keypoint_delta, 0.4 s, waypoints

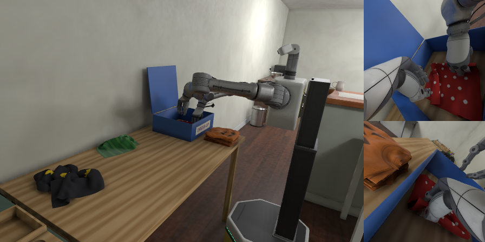R 165 609 1787, 0 100 0, -50 0 -87, 0, tips 16 35 135, 25 50 134, 8 53 136, -11 51 132. L 48 488 1704, -2 100 0, 38 1 -93, 16, tips 16 -34 134, 25 -67 135, 7 -67 136, -12 -68 132. Base. Camera 1426, 2 31 95, 100 -7 0

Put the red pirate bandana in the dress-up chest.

R500501500498500497503500504t506546476i492478488m497484491r500501500 L500509468507500506501501493t500500500i500500500m500500499r500500500 B500500500
